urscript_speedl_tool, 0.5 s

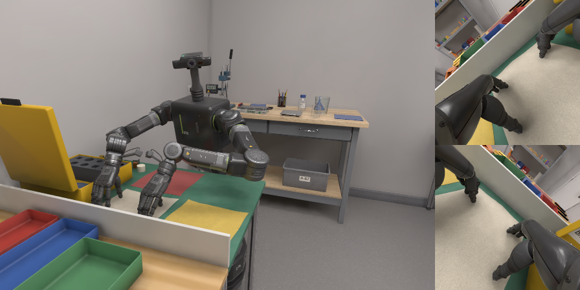R -388 513 934, 6 100 -3, -17 -2 -99, 95, tips 14 -9 124, 21 98 127, 4 104 125, -13 101 122, -28 101 104. L -231 513 879, -7 100 2, 47 1 88, 94, tips 15 7 125, 21 -98 127, 4 -106 125, -12 -101 122, -28 -100 105. Base. Camera 1307, 1 29 96, 100 -2 0

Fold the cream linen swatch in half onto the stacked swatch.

speedl(in_tool([0.000, -0.001, -0.001, 0.00, 0.00, 0.00]), a=5) # right
rq_move(101) # right
set_thumb([0.002, 0.026, -0.001]) # right
set_index([-0.001, -0.015, 0.004]) # right
set_middle([0.000, -0.009, 0.000]) # right
set_ring([0.000, -0.005, 0.000]) # right
set_little([0.000, -0.004, 0.001]) # right
speedl(in_tool([0.001, 0.001, 0.001, 0.00, 0.00, 0.00]), a=5) # left
rq_move(95) # left
set_thumb([0.000, -0.030, 0.003]) # left
set_index([0.000, 0.016, 0.002]) # left
set_middle([0.000, 0.010, 0.000]) # left
set_ring([0.000, 0.004, 0.000]) # left
set_little([0.000, 0.000, 0.000]) # left
set_base([0.000, 0.000, 0.000])
